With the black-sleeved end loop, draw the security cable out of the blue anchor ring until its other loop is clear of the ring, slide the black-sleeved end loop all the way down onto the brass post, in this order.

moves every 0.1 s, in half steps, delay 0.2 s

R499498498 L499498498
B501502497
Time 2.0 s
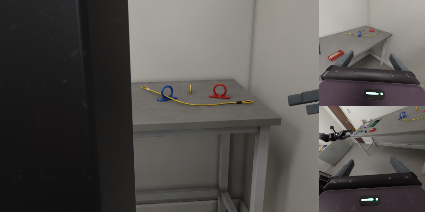C518 R571558426421534551561540569110e607473339 L443557464562527574575508434110e365479377

B505506490
B509512479
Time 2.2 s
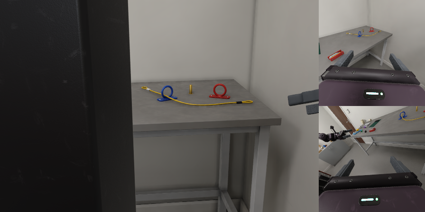C518 R571557425421534551562540568110e607473339 L444557464562527573574508434110e365479378

B514517469
B519523459
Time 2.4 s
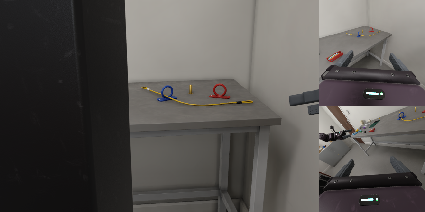C518 R572558425423534554564540566110e604473338 L446556468565527571572508431110e364479384

B523528451
B527532443
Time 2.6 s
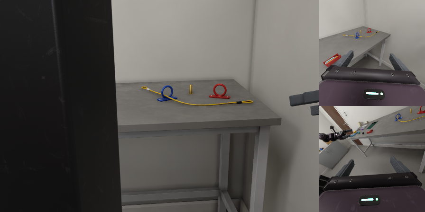C518 R572557424426534558567539563110e600473335 L448557474569527567568508427110e363479396

B530535437
B533537431
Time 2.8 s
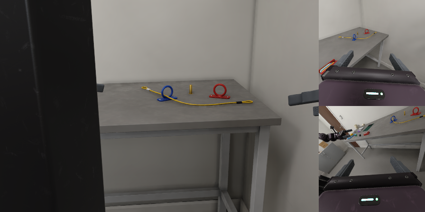C518 R573557424431534564573540556110e592473332 L454557484574527561562508422110e362479414

B535539427
B536541423
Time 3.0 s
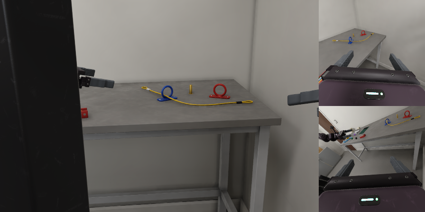C518 R573557423439534571578539548110e583473330 L462557496580527553553508416110e363479435

B537542422
B537542422
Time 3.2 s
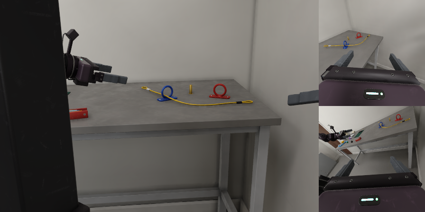C518 R575557422448534578583540539110e573473328 L472557507586527543543508410110e367479458

B536541424
L499500498 B535540427
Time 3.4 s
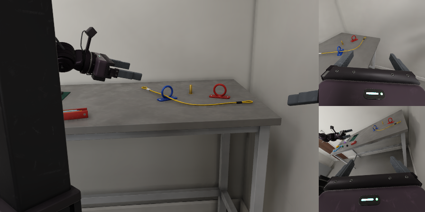C518 R575557420460534585588540526110e563473327 L487557520592527529528508404110e373479482

B533537431
B530534436
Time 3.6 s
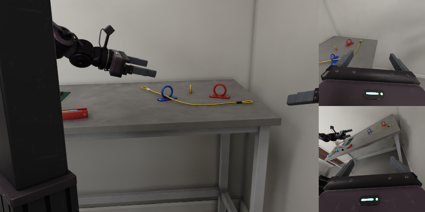C518 R576557419467534588590540518110e553473328 L496557526594527522520508402110e382479503

B527531443
B523527451
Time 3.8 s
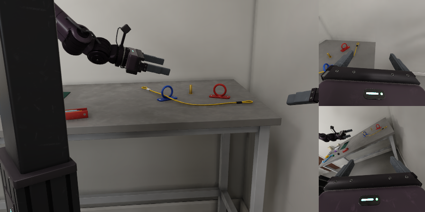C518 R576557418476534591591540509110e544473329 L508557532595527512510508401110e392479521

B518523459
B514518468
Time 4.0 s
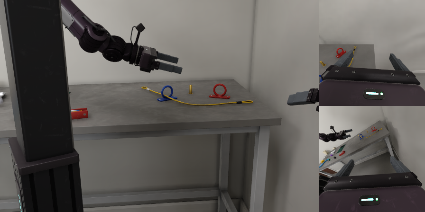C518 R577557417484534592592540502110e537472331 L518557536596527504502508400110e401479534

B510512478
B505506489
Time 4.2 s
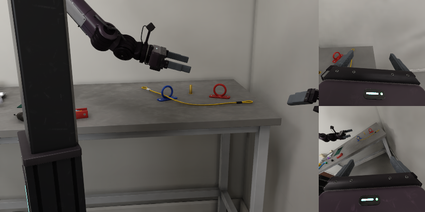C518 R576557416489534593592540496110e533472332 L525557539596527498496508400110e408479543

hold
hold
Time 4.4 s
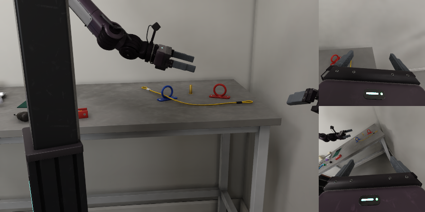C518 R577557416490534593592540495110e531472333 L527557539596527497495508400110e410479546

hold
hold
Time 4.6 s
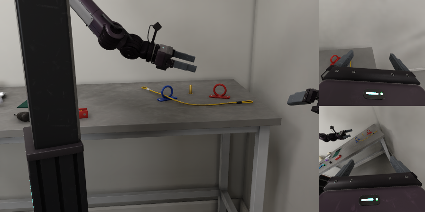C518 R577557415490534594592540495110e531472333 L526557539596527497495508400110e410479546

hold
L516504515500500504496
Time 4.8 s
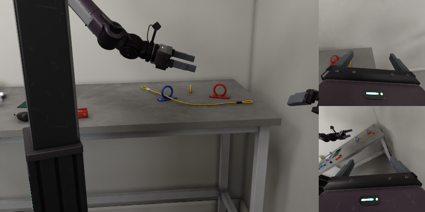C518 R576557415490534594592540495110e531472333 L526557538596527498495508400110e410479545

L535508528498498510487
L556512545496496515500
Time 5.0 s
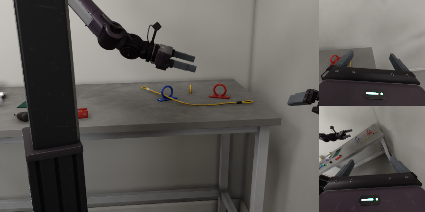C518 R577557415490534594592540495110e531473333 L528557540596529498495508400110e411480546

L571518555497494521477
L580522565496494526500
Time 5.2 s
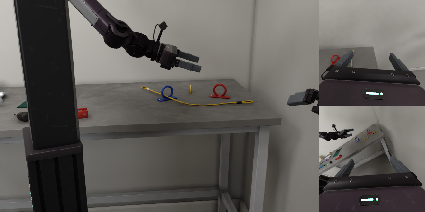C518 R577557415490534594592540495110e531473333 L534559544594534498496506400110e414482548

L583528566494492529471
L581534567494492531500
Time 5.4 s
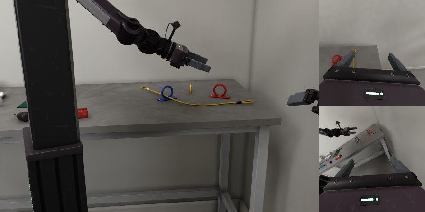C518 R577558415490534594592540495110e531473333 L543562552590543500498504400089e421485550

L578540566496490535485
L575548565495488537500
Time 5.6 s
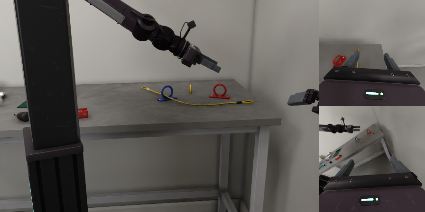C518 R577558415490534593592540495110e531472333 L553566559585553502501502400074e429489552

L571554560494488540483
L561560551495486542500
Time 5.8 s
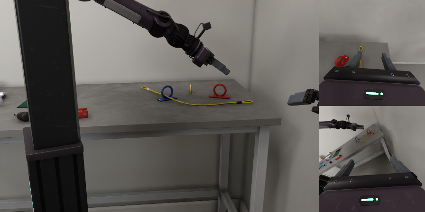C518 R577558415490534593592540495110e531472333 L562571566576564504506500400060e441494552

L548562544496486539490
L530554528497488532500
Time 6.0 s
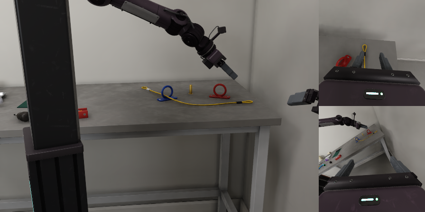C518 R577558415490534593592540495110e531472333 L569579573565576507511499401044e455497552

L514538516497492523500
L503518507500496513500
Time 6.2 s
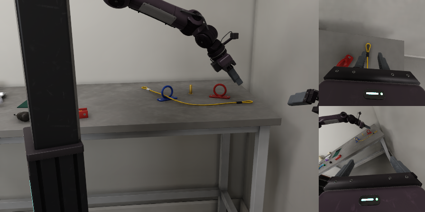C518 R577558415490534593592540495110e531472333 L573585576554584508515499401036e468497550

hold
L496498500
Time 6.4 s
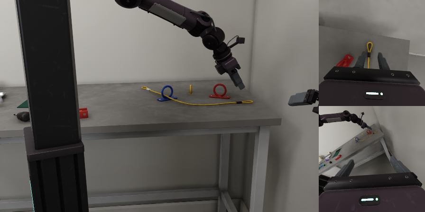C518 R577558415490534594592540495110e531472333 L574588577549587508517500401036e473497549

hold
hold
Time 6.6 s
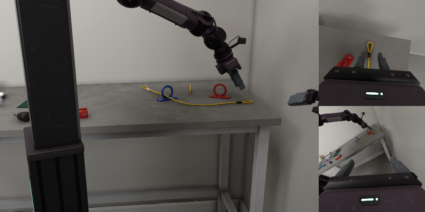C518 R577558415490534594592540495110e531472333 L574588577549587509517500401036e473497549

hold
hold
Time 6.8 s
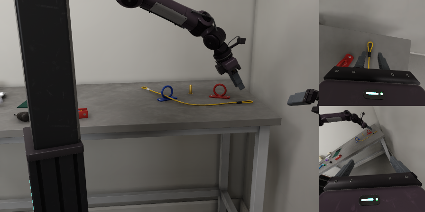C518 R577558415490534594592540495110e531472333 L574588577549587509517500401036e473497549

hold
L496496500
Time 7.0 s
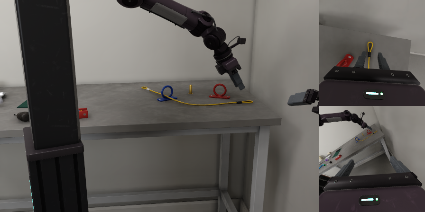C518 R577558415490534594592540495110e531472333 L574588577549587509517500401036e473497549

hold
hold
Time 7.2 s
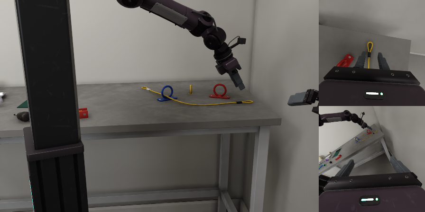C518 R577558415490534594592540495110e531472333 L574587577549587509517500401036e473497549

hold
L502516504
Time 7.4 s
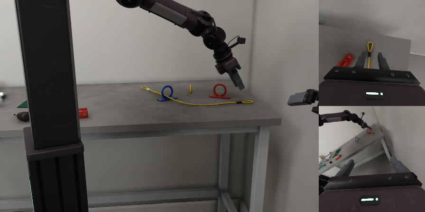C518 R577558415490534594592540495110e531472333 L574587577549587509517500401036e473497549

L506532508
L506540508
